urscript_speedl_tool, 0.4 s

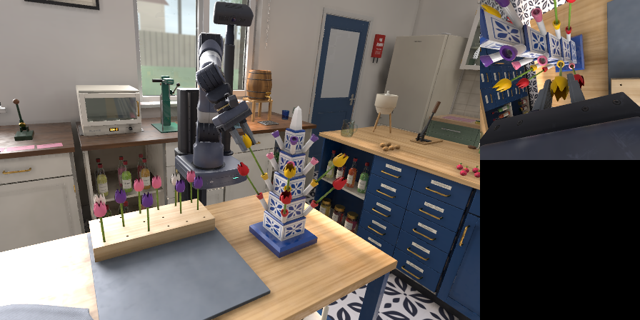R 37 245 835, 53 84 -10, -69 36 -63, 29. Base. Camera 553, 2 34 94, 100 -5 0

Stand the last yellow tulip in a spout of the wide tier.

speedl(in_tool([0.001, 0.001, 0.050, 0.00, 0.00, 0.00]), a=5)
rq_move(192)
set_base([0.000, 0.000, 0.000])
